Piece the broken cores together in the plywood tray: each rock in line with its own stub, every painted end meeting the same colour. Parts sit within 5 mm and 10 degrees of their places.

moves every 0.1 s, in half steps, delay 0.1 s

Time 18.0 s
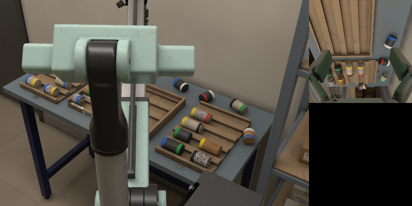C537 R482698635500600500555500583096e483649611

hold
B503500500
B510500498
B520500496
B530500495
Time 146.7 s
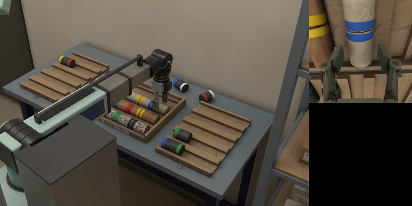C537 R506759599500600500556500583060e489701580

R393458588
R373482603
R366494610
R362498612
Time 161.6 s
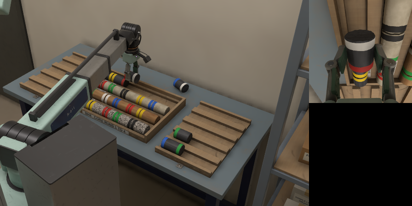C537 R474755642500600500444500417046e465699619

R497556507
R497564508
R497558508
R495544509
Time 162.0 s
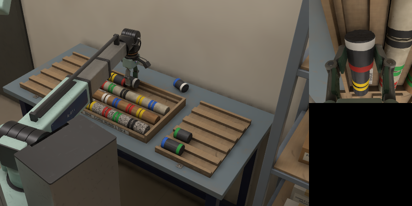C537 R474764643500600500444500417046e464707620

R497524507
R496512503500500500510
R498504498500500500506
hold
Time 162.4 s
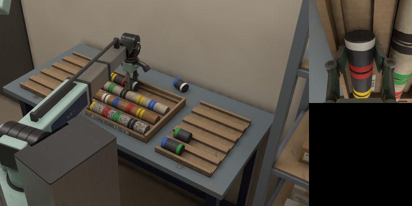C537 R473768643500600500444500417056e464710620

hold
hold
hold
hold
R500478500
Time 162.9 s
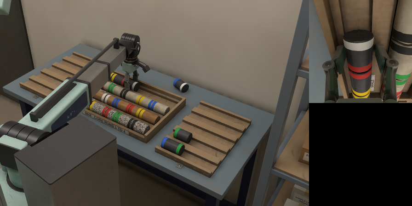C537 R473767644500600500444500417052e464710620

R502454500
R520426501500504500500
R545416502498508500500
R584430508498514500500
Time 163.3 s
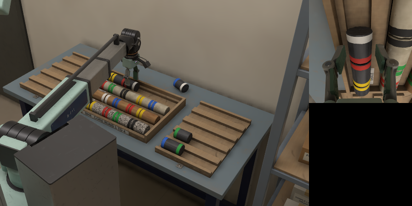C537 R476758644500600500443500418053e466702621

R619454511500520500507
R645478514500524500500
R658492514500526500500
R661502513500526500500
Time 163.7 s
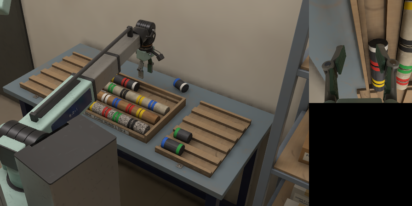C537 R500752646500600500432500427060e485697624

R661510513500526500500
R655524512500524498500
R643538512500522498500
R617542510500518498500
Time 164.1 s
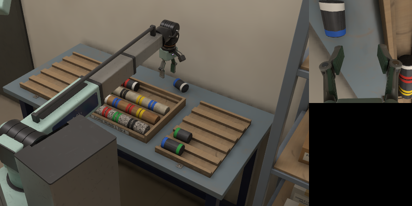C537 R522755648500600500424500436059e508699628

R586536508500514500500
R549524503
hold
R506504499
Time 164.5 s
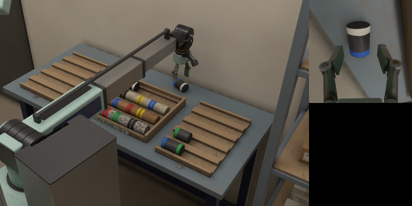C537 R534760649499600500420499440060e519704629

hold
hold
R500520500
R500542502
R500560502
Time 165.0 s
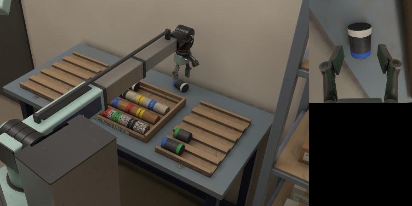C537 R534761649500600500420500440059e519706629

R500558502
R500542500
hold
hold
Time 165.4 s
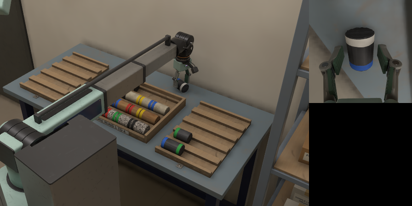C537 R534770649500600500420500440060e519713629

R500502500500500498475
R500500500
hold
hold
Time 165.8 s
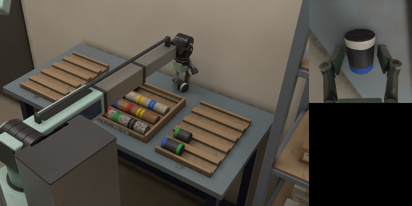C537 R534770649500600500420500440046e518713629

hold
hold
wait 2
R500476500
R500452500
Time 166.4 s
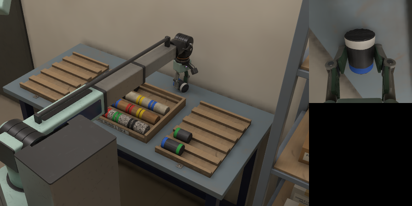C537 R534770649500600500420500440046e518712629

R496416499500492500500
R489394495500478500500
R477404491500448502500
R462426485500418502500
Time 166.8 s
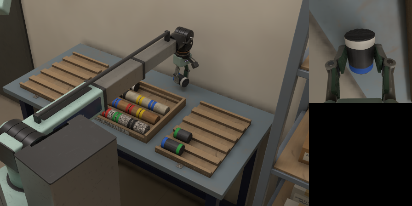C537 R533758649501600500424500435046e517700629

R453456482500398500500
R447472481500388500500
R447484481500384500500
R447490481500384500500
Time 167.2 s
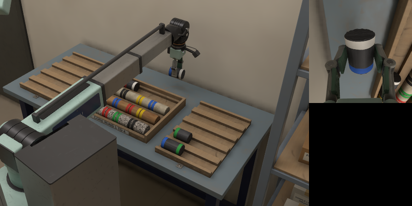C537 R525750646500600500470500405046e510695625

R447494481500384500500
R447496481500384500500
R447496481500384500500
R447498481500382500500
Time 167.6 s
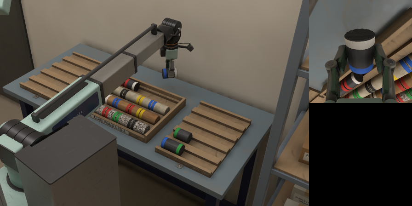C537 R517749643500600500534500406046e502694622

R447498481500382500500
R447500481498382500500
R449502481498384500500
R449502479498384500500
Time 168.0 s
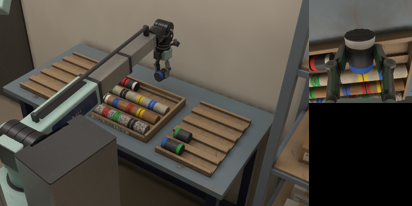C537 R507749640500600500589500454046e494694619

R447504479500384500500
R447506479500384500500
R447510481500384500500
R449512481500384500500
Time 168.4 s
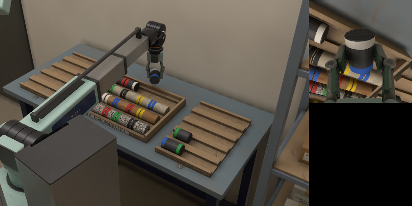C537 R499750637500600500600500510046e486696615

R449512481500386502500
R451512483500392502500
R460510486500410500500
R470508490500432500500
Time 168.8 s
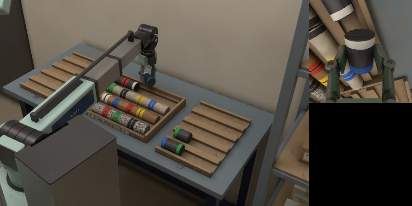C537 R491753634500600500574500567046e478698611

R483504492500458500500
hold
hold
R498498500
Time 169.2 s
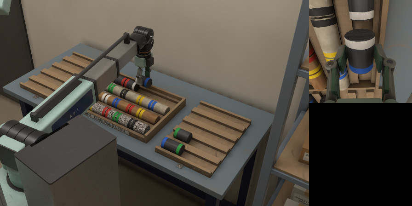C537 R488754633500600500556500583046e476698610

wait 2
R500498500
R500502500
R500516502
R499534504
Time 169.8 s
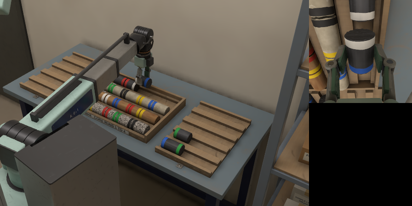C537 R488754633500600500556500583046e476699611

R497554507
R497562507
R497558508
R497544508
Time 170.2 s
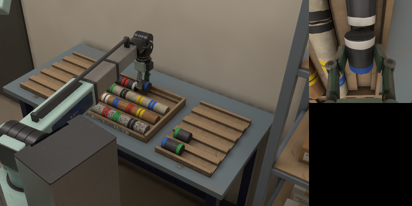C537 R488764634500600500556500583046e476707612

R497526507
R496512503500500500510
R498504498500500500506
R497500496
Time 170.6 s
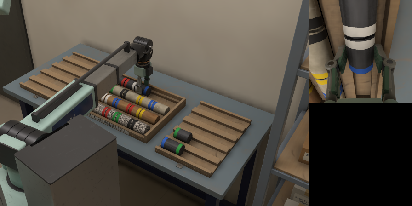C537 R487767635500600500556500583052e476710612

hold
hold
hold
hold
hold
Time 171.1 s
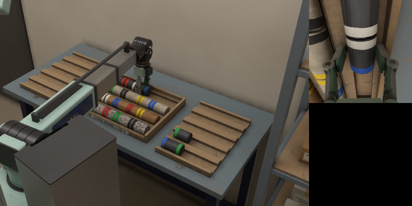C537 R487767634500600500556500583053e476710612

R500478500
R501454496
R505426481
R514416456
R527430417
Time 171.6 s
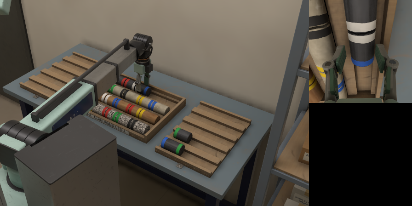C537 R488760633500600500556500583053e476702610

R538454384500500500507
R547478360
R549492350
R551498345
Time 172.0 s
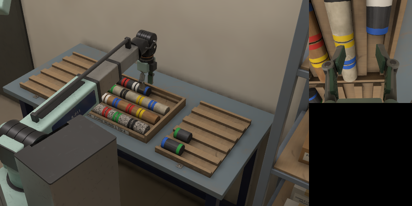C537 R495752611500600500556500583060e481697591

R551500343
R551500343
R551500343
R551500343
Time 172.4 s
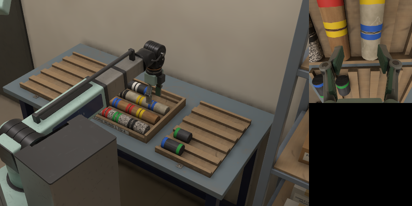C537 R503752586500600501556500583060e487697567

R551500343
R551502345
R551504345
R549514350
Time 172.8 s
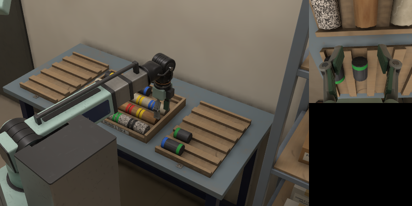C537 R511752563500600501556500583060e493697544

R547524358
R538528385
R528524415
R517514451
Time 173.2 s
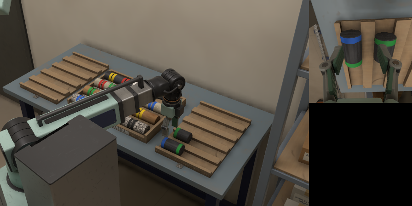C537 R518755541499600501556500583060e497701527

hold
hold
R500502500
hold
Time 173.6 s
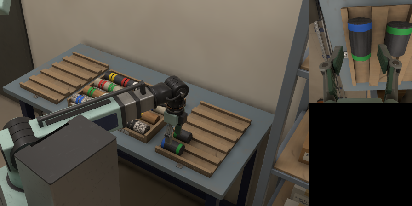C537 R520757537500600500556500583060e498701525

hold
R500500500
R500504500
R500522500
R500542500
R500556500
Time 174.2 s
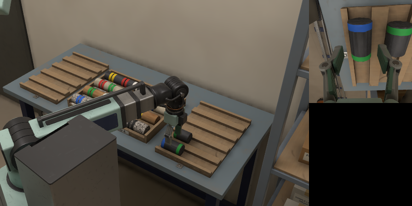C537 R519760537500600500556500583059e498704525

R500558500
R500542500
hold
hold
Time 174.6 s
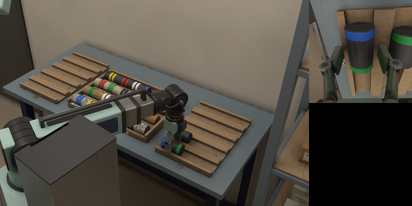C537 R520767537500600500556500583060e498710525

R500500500500500500475
hold
hold
hold
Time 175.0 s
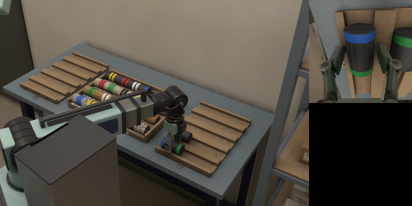C537 R520767537500600500556500583047e498710525

hold
hold
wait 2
R500478500
R500454502
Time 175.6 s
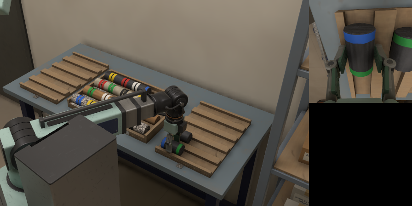C537 R520767537500600500556500583046e498710525

R497420510
R494402529
R487412566
R481434606
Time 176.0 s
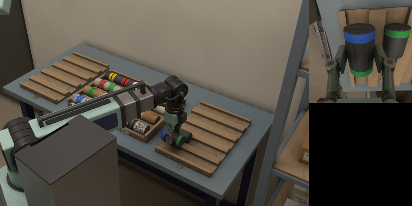C537 R519753541500600500556500583046e497699529

R477464637
R473482653
R472494659
R470498662
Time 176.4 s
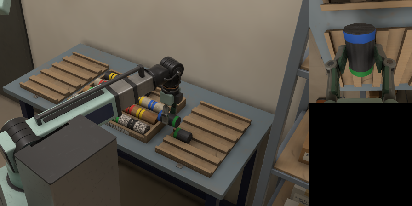C537 R514749568500600499556501583046e495695549

R470498662
R472498661
R472500661
R472504661
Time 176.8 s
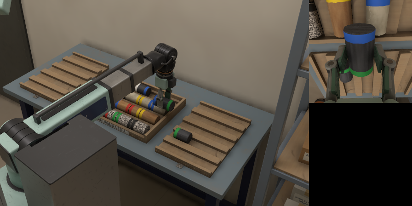C537 R510749591500600499556501583046e493695573

R472512656
R472520645
R479522620
R484518589
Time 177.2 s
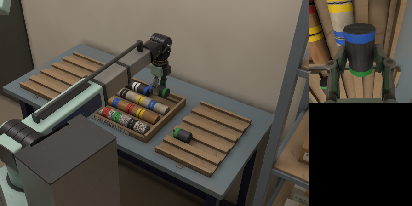C537 R506752615500600499556501583046e491697595

R491510552
hold
hold
hold
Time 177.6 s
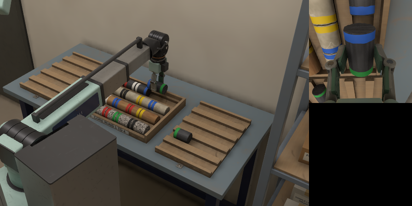C537 R504754622500600500556500583046e490698601

hold
R500516500
R498536502
R499556504
R497564507
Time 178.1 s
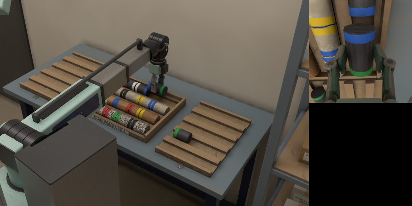C537 R504758622500600500556500583046e490702601

R497556508
R495544509
R497524507
R498512502500500500510
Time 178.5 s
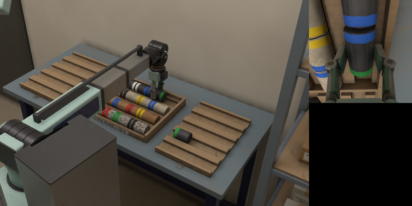C537 R504767624500600500556500583046e490710603

R498504498500500500506
hold
hold
hold
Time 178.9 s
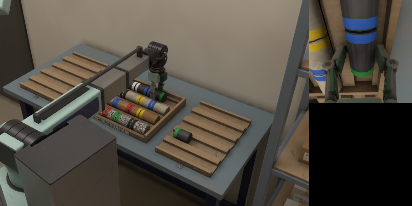C537 R504767623500600500556500583053e490710603

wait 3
R500478498
R499454496
R507426479
R516416457
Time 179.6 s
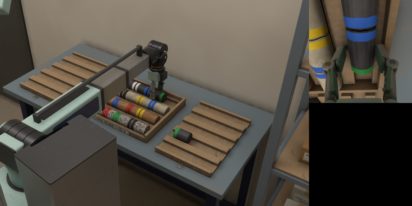C537 R504763623500600500556500583053e490705602

R531430421
R543454387500500500507
R551478363
R556492351
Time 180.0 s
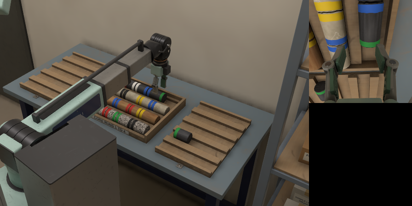C537 R510752607500600500556500583056e494697587

R557496348
R559500346
R559502346
R557506348
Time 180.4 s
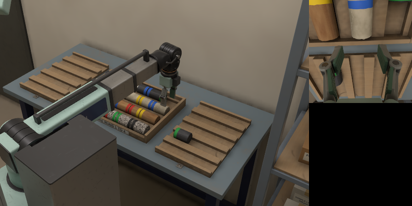C537 R518752585500600501556500583060e501697565

R556514353
R551522363
R543526387
R533524417
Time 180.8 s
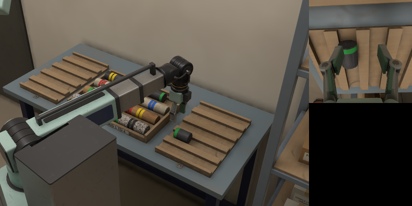C537 R528755559500600501556500583060e508699545

R519516451
hold
hold
hold
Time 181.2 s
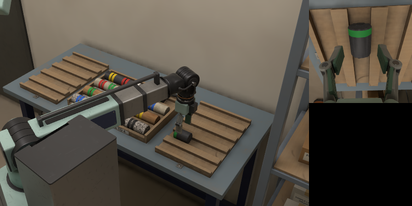C537 R530757553500600500556500583060e509701540

hold
R500522500
R500544500
R500560500
R500560502
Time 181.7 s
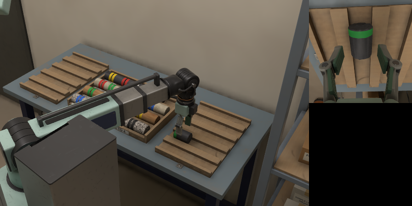C537 R531761553500600500556500583060e509706540

R500542500
hold
hold
R500500500500500500475
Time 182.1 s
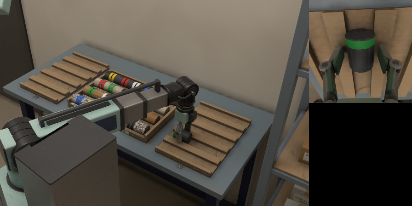C537 R531767553500600500556500583060e509710540

hold
hold
hold
hold
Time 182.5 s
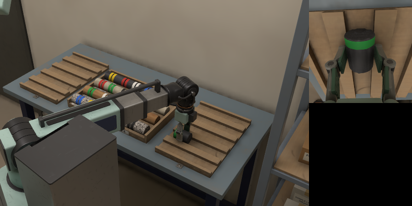C537 R531767553500600500556500583046e509710540

hold
R500478500
R498454502
R498422512
R494404529
